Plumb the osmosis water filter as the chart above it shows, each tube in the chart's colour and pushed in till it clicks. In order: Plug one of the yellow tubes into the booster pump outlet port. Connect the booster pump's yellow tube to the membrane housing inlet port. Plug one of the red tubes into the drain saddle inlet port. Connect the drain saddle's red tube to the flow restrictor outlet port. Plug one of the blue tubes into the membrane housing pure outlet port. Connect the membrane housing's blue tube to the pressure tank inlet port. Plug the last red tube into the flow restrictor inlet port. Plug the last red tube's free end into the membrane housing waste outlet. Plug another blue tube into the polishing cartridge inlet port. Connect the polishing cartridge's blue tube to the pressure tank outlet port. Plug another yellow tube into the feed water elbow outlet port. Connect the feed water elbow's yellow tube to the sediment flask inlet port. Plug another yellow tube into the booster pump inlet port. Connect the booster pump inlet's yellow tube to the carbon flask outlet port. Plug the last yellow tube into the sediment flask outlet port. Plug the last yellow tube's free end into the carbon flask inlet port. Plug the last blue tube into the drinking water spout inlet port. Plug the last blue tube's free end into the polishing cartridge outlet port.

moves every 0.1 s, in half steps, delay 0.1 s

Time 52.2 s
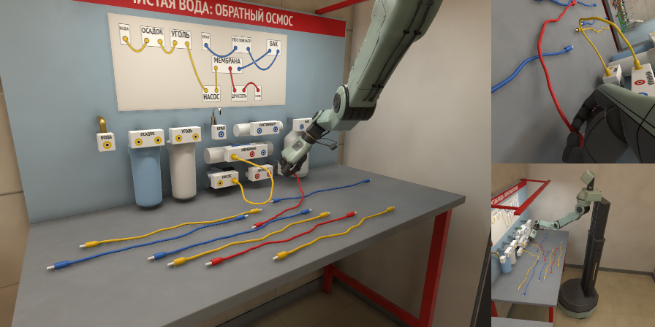C514 R550586556488587548417517447000t522544628i525566629m508553581r487549572e580507465

R505486487t500490502i498513501m500498505r500500506
R511476476t500496500i499505500m500500503
R515468465499504502500i500501500m500501502
R514466458498510504500i500498500
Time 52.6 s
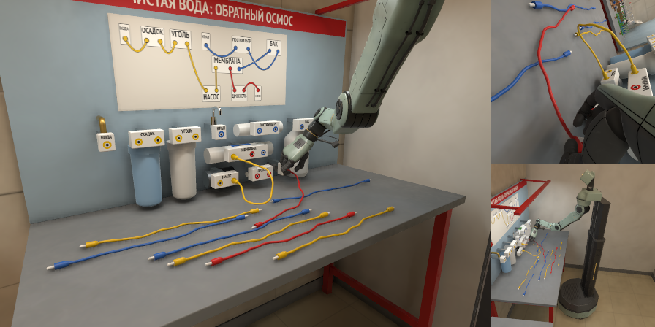C514 R551582552488587548417517447012t522534629i523579630m508551588r487548580e580512461

R509470450493522510500
R502474442489536517500t500501500
R494474428484542521500
R486472417479544525500
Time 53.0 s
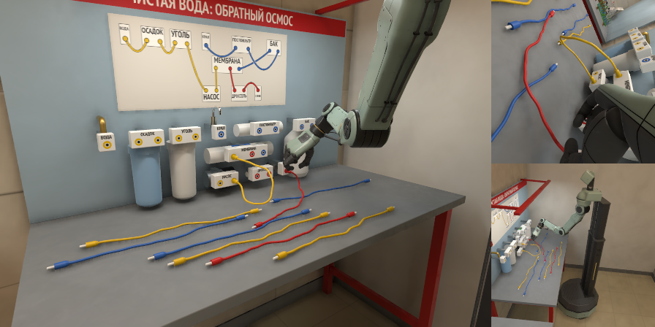C514 R553575540490589545407507465011t522535629i523577630m508552589r487548580e582523446

R477472408474546527500
R468472396470546527500
R458474388465546527500
R452478387461542526500
